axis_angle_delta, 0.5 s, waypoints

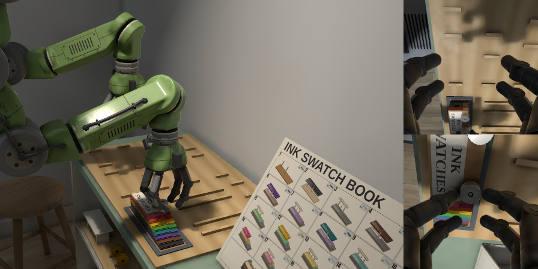R 388 -220 814, 2 -8 -100, 99 17 0, 27, tips 18 -22 147, 18 21 146, -18 19 146, -18 -19 146. L 396 64 903, 0 0 -100, 100 0 0, 69, tips 18 42 147, 18 -42 147, -18 -42 147, -18 42 147. Base. Camera -11 -1059 1368, 46 80 -38, 88 -48 5

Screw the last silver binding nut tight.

right position: 1.4 1.3 0.2; rotation: 0.00 0.01 1.00 62.1; gripper: 2.7; thumb: 0.1 0.0 0.0; index: 0.0 0.0 0.0; middle: 0.0 0.2 0.0; ring: 0.0 -0.2 0.0
left position: 0.0 0.0 0.0; rotation: -0.08 -1.00 0.04 0.2; gripper: 6.9; thumb: 0.0 0.0 0.0; middle: 0.0 -0.1 0.0; ring: 0.0 0.0 0.0
base: 0.0 0.0 0.0
